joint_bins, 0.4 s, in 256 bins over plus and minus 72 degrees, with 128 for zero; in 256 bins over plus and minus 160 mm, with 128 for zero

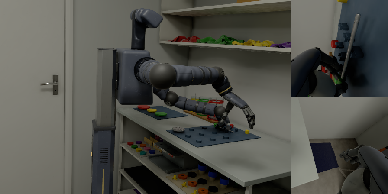R joints 69 101 -68 133 -120 73 -111, 399 -440 240, 0 0 -100, 87 -50 0, 96, tips 15 -12 123, 21 106 124, 4 106 125, -13 107 122, -28 104 102. L joints 48 4 -52 51 -22 -89 41, 660 218 27, -13 70 -70, -96 -27 -9, 10, tips 15 -34 124, 23 -59 125, 6 -60 125, -10 -40 60, -21 -39 55. Torso joints 721. Base. Camera -263 -1557 565, 23 96 -19, 97 -22 5

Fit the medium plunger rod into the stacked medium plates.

128 128 128 128 128 128 128 255 128 128 128 128 128 128 128 128 128 128 128 128 128 128 128 127 132 130 140 130 122 123 0 128 128 128 128 128 128 128 128 128 128 127 127 128 127 127 128 128 128 128
